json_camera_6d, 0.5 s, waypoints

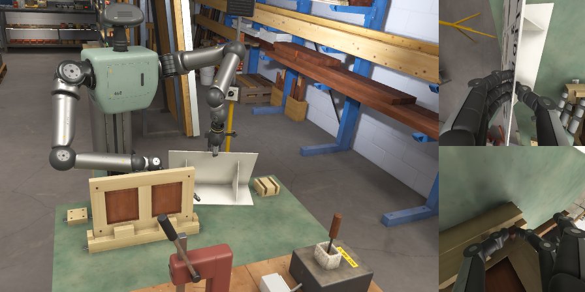R -161 270 1574, 54 84 8, 83 -54 11, 7, tips 0 -13 144, 23 77 145, 0 11 146, -23 77 145. L -24 32 1679, -9 71 70, 6 70 -71, 0, tips 0 9 145, 23 -7 146, 0 -7 146, -23 -7 146. Base. Camera 1033, 7 -89 -44
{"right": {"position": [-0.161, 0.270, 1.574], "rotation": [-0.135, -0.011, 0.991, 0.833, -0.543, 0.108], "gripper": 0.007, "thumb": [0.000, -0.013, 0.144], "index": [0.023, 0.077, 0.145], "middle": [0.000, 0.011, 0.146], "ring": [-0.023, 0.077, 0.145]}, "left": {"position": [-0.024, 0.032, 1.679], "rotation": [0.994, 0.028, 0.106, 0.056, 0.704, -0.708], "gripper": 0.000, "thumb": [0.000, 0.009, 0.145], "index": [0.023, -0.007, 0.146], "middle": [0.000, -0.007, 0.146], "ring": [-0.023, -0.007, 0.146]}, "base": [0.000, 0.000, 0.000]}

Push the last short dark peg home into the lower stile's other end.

{"right": {"position": [-0.160, 0.272, 1.572], "rotation": [-0.134, -0.011, 0.991, 0.833, -0.543, 0.107], "gripper": 0.009, "thumb": [0.000, -0.014, 0.144], "index": [0.023, 0.078, 0.145], "middle": [0.000, 0.013, 0.146], "ring": [-0.023, 0.078, 0.145]}, "left": {"position": [-0.024, 0.032, 1.679], "rotation": [0.994, 0.027, 0.106, 0.056, 0.702, -0.710], "gripper": 0.000, "thumb": [0.000, -0.014, 0.131], "index": [0.023, 0.005, 0.140], "middle": [0.000, 0.004, 0.141], "ring": [-0.023, 0.004, 0.141]}, "base": [0.000, 0.000, 0.000]}
